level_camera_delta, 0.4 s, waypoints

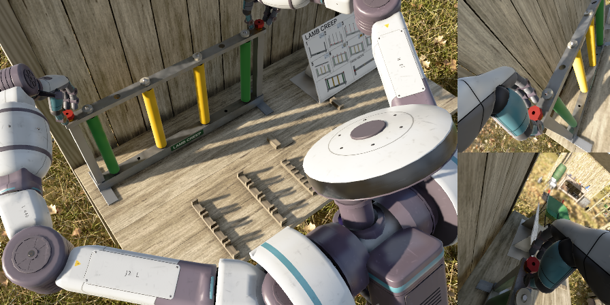R 76 921 1271, 0 100 -1, 87 0 49, 43, tips 22 26 153, 33 90 154, 9 90 154. L -512 917 858, 0 100 -1, -5 -1 -100, 41, tips 22 -27 153, 34 -88 154, 9 -88 154. Base. Camera 1326, -3 80 60, 100 4 0

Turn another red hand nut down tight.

R500499501500471500498t500501500i500500500m500498500 L501501501501426500499t499499500i500500500m500500500 B500499500
